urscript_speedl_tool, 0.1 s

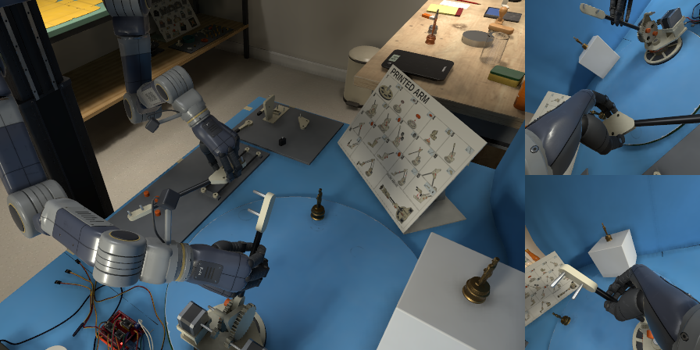R -17 578 474, 46 52 72, 83 3 -55, 5, tips 15 35 124, 21 54 125, 3 56 125, -13 57 122, -27 52 109. L -96 644 772, 18 98 4, -73 10 68, 38, tips 16 -17 124, 24 -71 125, 7 -71 125, -10 -43 56, -22 -42 51. Base. Camera 816, 0 65 76, 100 1 0

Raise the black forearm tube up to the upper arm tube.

speedl(in_tool([0.000, 0.000, 0.000, 0.00, 0.00, 0.00]), a=5) # right
rq_move(255) # right
set_thumb([0.000, 0.000, 0.000]) # right
set_index([0.000, 0.000, 0.000]) # right
set_middle([0.000, 0.000, 0.000]) # right
set_ring([0.000, 0.000, 0.000]) # right
set_little([0.000, 0.000, 0.000]) # right
speedl(in_tool([0.022, -0.032, -0.032, 0.12, -0.23, 0.26]), a=5) # left
rq_move(192) # left
set_thumb([0.000, 0.000, 0.000]) # left
set_index([0.000, 0.000, 0.000]) # left
set_middle([0.000, 0.000, 0.000]) # left
set_ring([0.000, 0.000, 0.000]) # left
set_little([0.000, 0.000, 0.000]) # left
set_base([0.000, 0.000, 0.00])
